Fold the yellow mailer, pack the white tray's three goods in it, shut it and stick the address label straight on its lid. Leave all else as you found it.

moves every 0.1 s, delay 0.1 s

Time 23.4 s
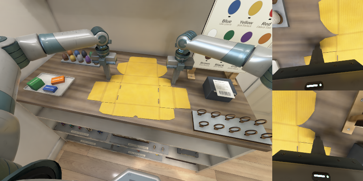C548 R560626379501600500599499488000e614551313 L462626390499600500599501488000e393551341 E513548

R496494500 L506494498
R496485500 L506485499
R494477500500500501500 L508477499
R493474499 L508474498
R500481497 L500482498
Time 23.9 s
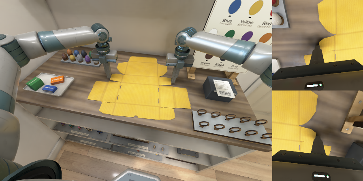C548 R559621379501600500599499488000e613549313 L463620390499600500599501488000e394549340 E513548

R509493497 L491494499
R512512497 L489511500
R507525498e502513499 L495524499e499511499
R498525499 L503523499e504509502
R493515500 L508515498
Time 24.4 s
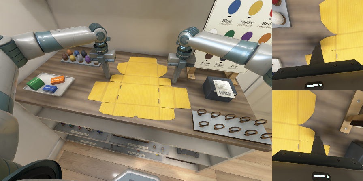C548 R561625378500600500599500488000e615551312 L461625390500600500599500488000e392551340 E513548

R493505500 L508505498
R496499499 L506499498
R497492499 L506493498
R495484500 L508484498
R491476500 L511476498
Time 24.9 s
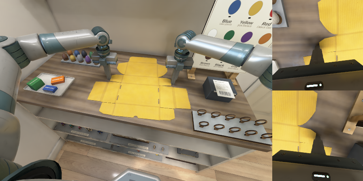C548 R560625378501600500599499488000e614550313 L462625390499600500599501488000e393551340 E513548

R487472500 L514472497
R483472500 L518473496
R480475501 L521475496
R478479501 L524478496
R476483501 L525482496
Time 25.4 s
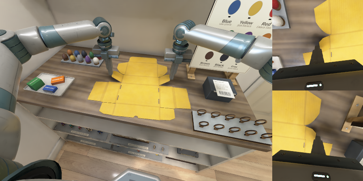C548 R554614379501600500599499488000e610545315 L468614390499600500599501488000e397546343 E513548

R475486502 L526486496
R476489502 L525490496
R477490502 L524490496
R478494501e481496507 L523493496e518494508
R477504500 L524503496e519500508
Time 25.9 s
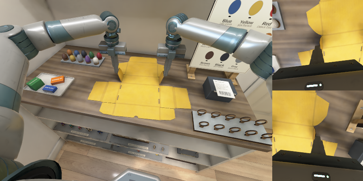C548 R544610380500600500599500488000e603543318 L478610388500600500599500488000e404544345 E513548

R477515501 L524514496
R476522502 L525522496
R475525502 L526525497
R477529501 L525529497
R480531501 L521531497
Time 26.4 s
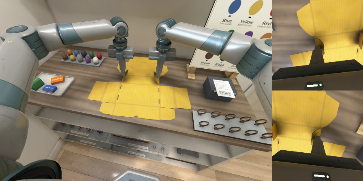C548 R534618381500600500599500488000e595547321 L488617387500600500599500488000e412547348 E513548

R487525500 L514525497
hold
hold
hold
hold
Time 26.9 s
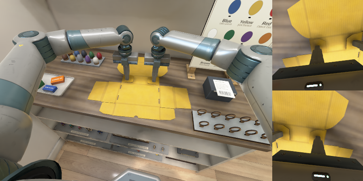C548 R531623382501600500599499488000e592551322 L491623387500600500599500488000e414551349 E513548

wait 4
R499498499 L502498498
R502483499 L499483499
R504466498e502480499 L497465499e497482500
R506450496e505471498 L494450498e496472499
R507445492e507468497 L493445493
R508457479 L489457481
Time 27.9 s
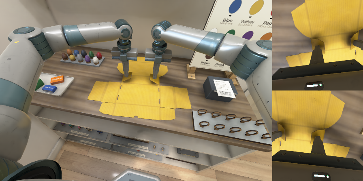C548 R532613381500600500599500488000e594543321 L490613386500600500599500488000e412543348 E513548

R511473465 L483473468
R514487451 L477487455
R516494443 L474494447
R517497438 L472498443
R518500437e541498480 L470500442
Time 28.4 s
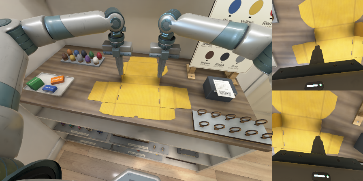C548 R537604366500600501599500488000e608539315 L481604372501600501599500488000e399540343 E513548

R521504437e540502479 L468504444
R524508439e540502477 L465508446
R528513442e539509476 L462513449
R531518445 L460518453
R532525450 L459524457
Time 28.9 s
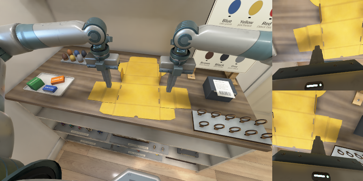C548 R546607341500600501599500488000e625540305 L467607350501600501599500488000e382543333 E513548

R530531455 L462531462
R523536466 L472535472e473514477
R514535477e513518489 L482535482e485514485
R507526488e505515495 L492525491
Re502508498
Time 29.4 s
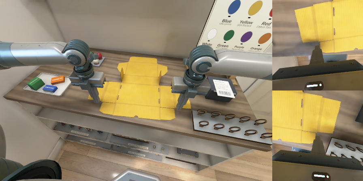C548 R555620327500600500599500488000e635548298 L455620339500600500599500488000e371549324 E513548

L499504498
hold
hold
hold
R500504500 L502503499e504498503
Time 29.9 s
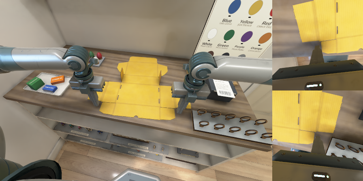C548 R556622326500600500599500488000e636548298 L454622338500600500599500488000e370550323 E513548

R499508500 L504507499
R499512499 L505511499
R499513499 L505512498
R497509499 L506508498
R494504500 L508504498
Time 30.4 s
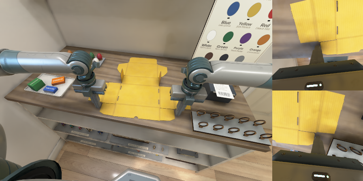C548 R555627326500600500599500488000e635552298 L455627338500600500599500488000e372552325 E513548

L508503498500500500500
R494501500 L507502498
R495494500 L506494499
R495485500 L506486499
R494477500 L508478499
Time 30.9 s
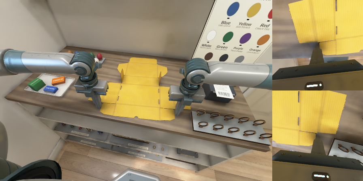C548 R554627326501600500599499488000e634551299 L456627338499600500599501488000e374552326 E513548

R493474499 L508474498
R500482497 L500482498
R509494497 L492493500
R511512497 L489512500
R507525498 L494524499
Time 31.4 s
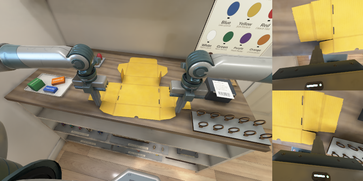C548 R555621326500600500599500488000e635549298 L456621338500600500599500488000e372550325 E513548

R498524499500500500500 L503524498
R493515501 L508514499
R493505501 L508505499
R495499500 L506500499
R496493499 L505493498
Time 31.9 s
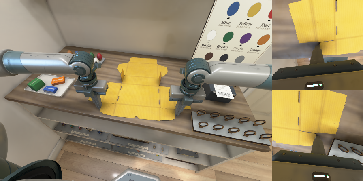C548 R554627326501600500599499488000e634553299 L457627338499600500599501488000e373553326 E513548

R494484499 L507484498
R490476500e494484506 L510476498e508487507
R487473500e491482509 L513473498
R483474500 L517474497
R480476501 L521476497
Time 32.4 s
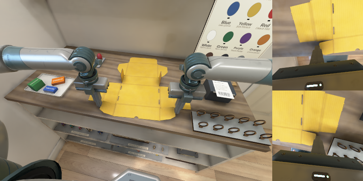C548 R552621327501600500599499488000e631547301 L459621338499600500599501488000e376549328 E513548

R477479501 L523479497
R476483502 L525482497
R476487502 L525486497
R476489502 L525489497
R477490501 L523490496
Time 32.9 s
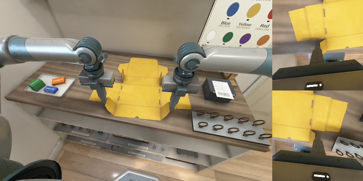C548 R543614328501600499599499488000e624543307 L467613336500600500599500488000e384545335 E513548

R477494500 L523494495
R477504501 L523504496
R477515502 L524515497
R476522502 L525522496
R475525502 L526525496
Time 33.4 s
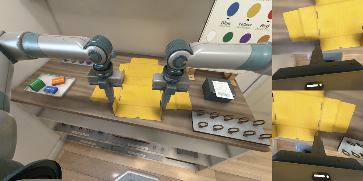C548 R534614329501600500599499488000e616545312 L477614335500600500599500488000e394547341 E513548

R477529502 L525529496
R480531501 L521531497e522518511
R487525500e487514506 L514525497
Re493507503
L503503499
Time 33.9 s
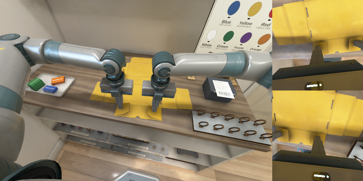C548 R526624329501600499599499488000e609550316 L485624334499600500599501488000e402551345 E513548

hold
hold
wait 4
R499500500 L501498499
R501485499 L499483499
R503467499 L498467501500500499516
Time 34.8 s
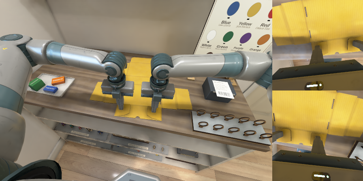C548 R526625330501600500599499488000e609550316 L485625334499600500599501488000e402551345 E513548

R505450497 L503460509
R506446491 L511466519500500500540
R509459478 L522479531500500500538
R512478465 L529491541500500501540
R514498455 L533500545500500500536
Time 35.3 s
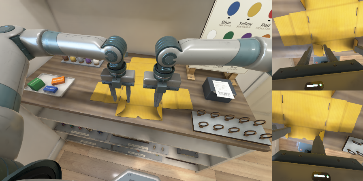C548 R528608326500600500599500488000e613539314 L489613341500600500599500488068e406544347 E513548

R513512454 L532508544
R510525465 L525523536
R506533479 L517538526501500500500
R503527491 L509544516
L504542510
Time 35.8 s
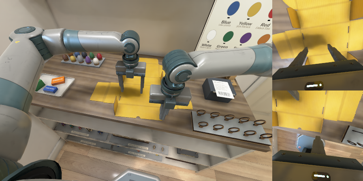C548 R532615312500600500599500488000e616546312 L500621357500600499599500488090e416551350 E513548

L502527504
L501514501
R500501500
hold
hold
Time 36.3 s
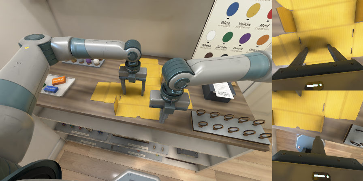C548 R532618312500600500599500488000e617547313 L501627359500600500599500488090e417554351 E513548

hold
hold
hold
R500500502
hold
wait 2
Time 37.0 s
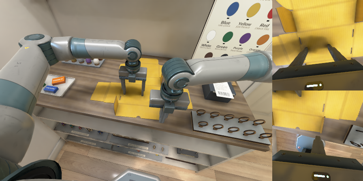C548 R532618313500600500599500488000e616547313 L501626359500600500599500488090e417554351 E513548

hold
R507500507e507496496
R513498514 Le501504500
R513491520
R509482521
R505477524
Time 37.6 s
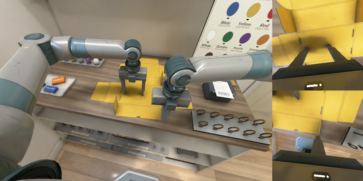C548 R535617317500600500599500488000e619545311 L501627359500600500599500488090e417553351 E513548

R504476528
R504480534
R504484538
R504492542
R505500544
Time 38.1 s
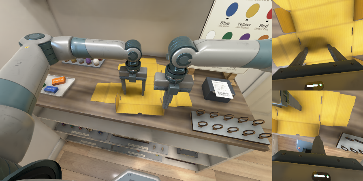C548 R537607328500600499599500488000e619540311 L501627360500600501599500489090e417553352 E513548

R505508544
R505514540
R504516530
R503516519
hold
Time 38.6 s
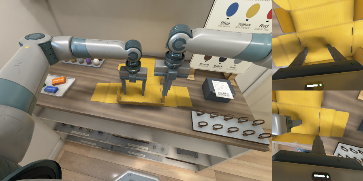C548 R538607344500600500599500488000e617541312 L501627360500600501599500489090e417553351 E513548

R501510505
R503498514502499500500
R506487529504499499500
R508483548506500499500
R507485560507500499500e487490506
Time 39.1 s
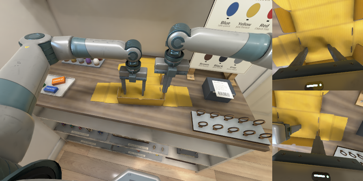C548 R540606351501600503599500489000e615539313 L501627360500600500599500489090e417553351 E513548

R507494567508500499500e482495509
R507499570509500499500
R507501571509500499500
R507503570509500499500
R506510566508500499500
